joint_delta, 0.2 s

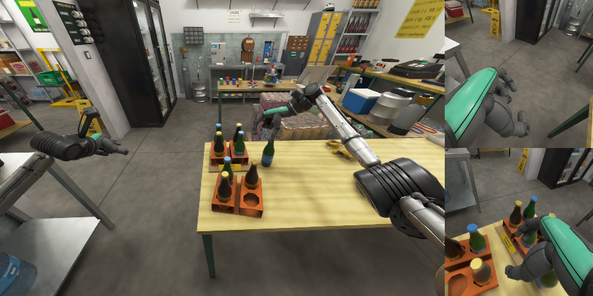R joints 67 27 -32 53 82 -86 -20, 609 -187 264, -29 33 -90, 77 64 -1, 58, tips 15 10 125, 24 83 125, 6 83 125, -10 41 66, -21 39 59. L joints 16 54 -5 111 34 -65 85, 562 351 249, 48 -43 -76, -66 -75 0, 25, tips 17 -19 106, 17 -75 107, 6 -44 74, -10 -40 66, -21 -39 59. Torso joints 342. Base. Camera 105 -3 592, 79 -3 -61, -4 -100 0

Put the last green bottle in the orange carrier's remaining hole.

R506511518447476558546501t500500499i500500500m500500500r500500499l500501499 L500500500500500500500501t499501500i500499500m500500500r500500500l501500499 B500500500
